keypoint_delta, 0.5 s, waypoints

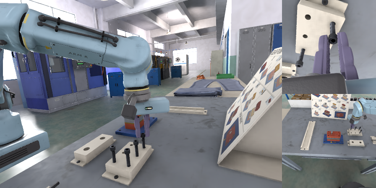R -15 169 369, 0 100 0, 100 0 5, 12. Camera 237, -1 18 98, 100 8 0

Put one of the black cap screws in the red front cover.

R498452513513500500489499504
